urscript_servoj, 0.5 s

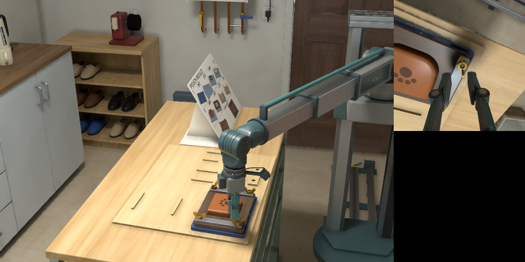R joints 30 90 232 232 0 -90 37, 855 -456 88, 0 0 -100, 92 39 0, 26. Torso joints 676. Base. Camera 2163 -218 996, -87 -23 -43, -25 97 -2
servoj([0.5158, 1.5704, 0.232, 0.232, 0.0001, -1.5653, 0.6511])
rq_move(186)
set_torso([0.676])
set_base([0.000, 0.000, 0.0000])

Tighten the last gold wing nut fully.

servoj([0.6079, 1.5662, 0.258, 0.258, -0.0003, -1.5628, 1.0091])
